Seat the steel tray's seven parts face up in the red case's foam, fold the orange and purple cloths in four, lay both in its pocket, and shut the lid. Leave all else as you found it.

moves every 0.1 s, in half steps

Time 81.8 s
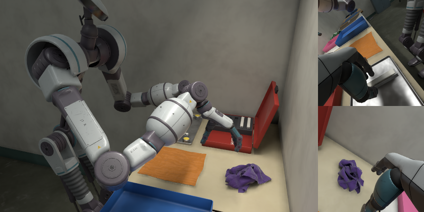C522 R564646505500600500594500467119t521486652i530630654m506630655e460637442 L526686617499600496529504596032t521468653i530417654m505416654e439665676

L492514494t500493499i500504499m500502499e491486524
L495518497t500501500i500499500m501500500e491486524
L497518499t500495500i500503500m500502500e494484523
L500516500t500502501i500498501m500500501e497484524
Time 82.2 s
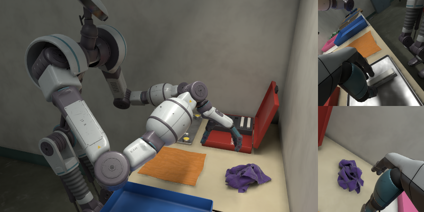C522 R564646505500600500594500467119t521486652i530630654m506630655e460637442 L525690617498600496529504596027t522465653i529418654m506417654e438662681

L500512500t500497500i500501500e499484523
Lt500503500i500498500e498490515
Lt500502500
L500502500
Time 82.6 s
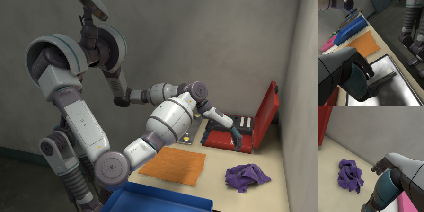C522 R564646505500600500594500467119t521486652i530630654m506630655e460637442 L525691617499600496529504596029t521467653i530417654m506417655e438660684

hold
hold
Lt500497500i500503500m500504500
Lt500496500i500504500m500505500
Li500504500m500506500
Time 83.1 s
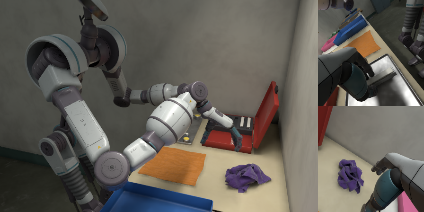C522 R564646505500600500594500467119t521486652i530630654m506630655e460637442 L525691617499600496529505596025t521465653i529419654m506420655e438660684

Lt500497500i500504500m500506499
Lt500497500i500504500m500506500
Li500504500m500505500
Lt500502500i500505500m500499500
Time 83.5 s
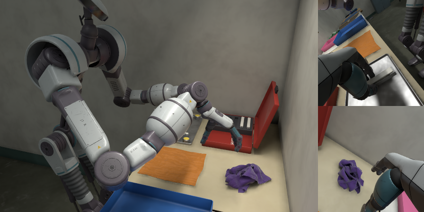C522 R564646505500600500594500467119t521486652i530630654m506630655e460637442 L525691617499600496529505596018t522463653i529424655m506425655e438660684

Li500505500
Lt500497499i500501499m500503499
Lt501487497i500504498m500506498
Lt502480495i500508497m500508498
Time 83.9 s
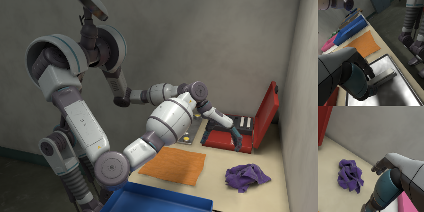C522 R564646505500600500594500467119t521486652i530630654m506630655e460637442 L525691617499600496529504596016t522463653i530426654m506426654e438660684

Lt502480495i500510497
Lt501482495i500511496m501507497
hold
hold
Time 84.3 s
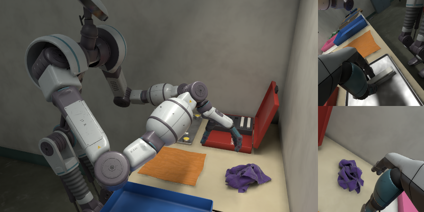C522 R564646505500600500594500467119t521486652i530630654m506630655e460637442 L525691617499600496529504596014t522461653i530426654m506426654e438660684

hold
L500492500
L500484500
L500468500
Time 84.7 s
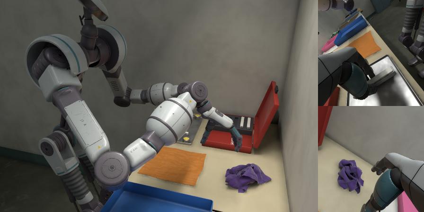C522 R564646505500600500594500467119t521486652i530630654m506630655e460637442 L525689617499600496529504596014t522461653i530426654m506426654e438660684

L501458502e515476529
L505454503e521462546
L508462504500498500500e520466538
L514472506498494501500
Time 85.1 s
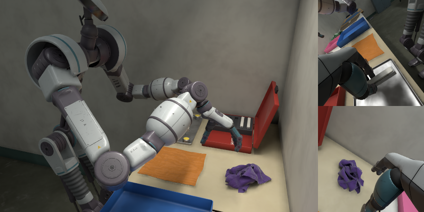C522 R564646505500600500594500467119t521486652i530630654m506630655e460637442 L526681617499600496528504596014t522461653i530426654m506426654e442654691

L526478509498488501500
L540482515500480500500
L550484518500474500500
L559488521500470500500
